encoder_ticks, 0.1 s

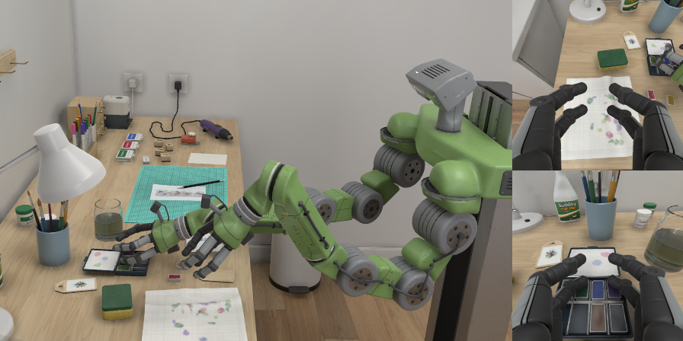R joints -28 55 29 19 -25 -53 145, 856 92 42, 93 -1 -38, -1 -100 0, 30, tips 18 -23 146, 18 23 147, -18 23 146, -18 -23 146. L joints 19 31 70 47 143 134 -150, 670 339 150, 67 0 -74, 0 -100 0, 30, tips 18 23 146, 18 -23 146, -18 -23 146, -18 23 146. Torso joints 346. Camera 630 1473 811, -7 -93 -37, -100 5 5
1726,2675,2376,2268,1760,1448,3701,30,18,-23,146,18,23,147,-18,23,146,-18,-23,146,2260,2398,2840,2579,3675,3577,337,30,18,23,146,18,-23,146,-18,-23,146,-18,23,146,346

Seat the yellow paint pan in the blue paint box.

1727,2656,2412,2274,1781,1428,3686,33,18,-25,147,18,25,147,-18,25,146,-18,-25,146,2260,2397,2840,2579,3675,3578,337,30,18,23,147,18,-23,146,-18,-23,146,-18,23,146,346
